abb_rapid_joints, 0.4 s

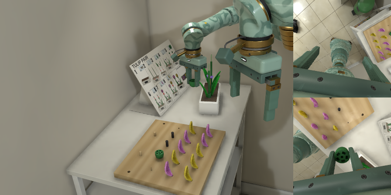R joints 72 99 -75 116 -120 100 -34, 306 -499 252, 1 0 -100, 34 -94 0, 34. L joints 131 17 -107 83 162 -110 97, 446 64 471, 0 0 -100, 0 -100 0, 110. Torso joints 448. Base. Camera 826 552 817, -25 -85 -47, -94 33 -10
T_ROB_R: MoveAbsJ [72.1,99.1,-75.2,115.6,-120.5,99.6,-33.7], vmax, fine, tool0;
T_ROB_R: g_MoveTo 33.5;
T_ROB_L: MoveAbsJ [130.6,16.8,-106.9,83.2,161.8,-110.2,96.9], vmax, fine, tool0;
T_ROB_L: g_MoveTo 110.0;
Set_torso [448.0];
Set_base [0.0,0.0,0.0];

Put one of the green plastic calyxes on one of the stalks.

T_ROB_R: MoveAbsJ [73.8,114.6,-76.6,113.5,-115.1,100.0,-42.0], vmax, fine, tool0;
T_ROB_R: g_MoveTo 29.8;
T_ROB_L: MoveAbsJ [130.8,16.7,-106.9,83.1,162.0,-110.4,96.9], vmax, fine, tool0;
Set_torso [446.3];
